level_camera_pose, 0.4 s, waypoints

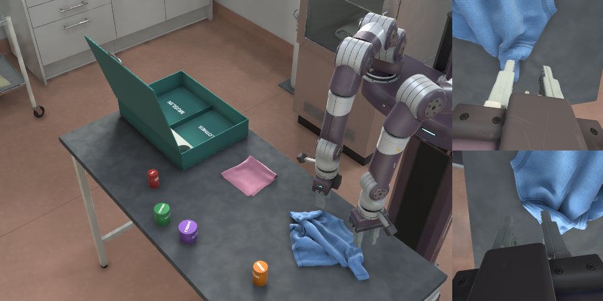R 304 1231 1156, 4 100 4, -47 6 -88, 37. L 403 1230 989, 5 100 -3, 97 -4 25, 37. Base. Camera 1317, 0 66 75, 100 0 0
R576808539504600504453506412037 L601808497505600497597496525037 B500500500

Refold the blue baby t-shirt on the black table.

R580812537502600501455502410032 L599812499501600499600499500034
